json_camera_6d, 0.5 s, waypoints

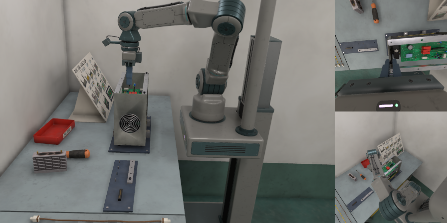R -148 -118 1175, -6 92 38, -4 -38 92, 8. Base. Camera 639, 6 -92 -38
{"arm": {"position": [-0.148, -0.118, 1.175], "rotation": [-0.997, -0.041, -0.060, -0.040, -0.379, 0.925], "gripper": 0.008}, "base": [0.000, 0.000, 0.000]}

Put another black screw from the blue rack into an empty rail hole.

{"arm": {"position": [-0.188, -0.195, 1.348], "rotation": [-0.997, -0.041, -0.060, -0.040, -0.381, 0.924], "gripper": 0.007}, "base": [0.000, 0.000, 0.000]}
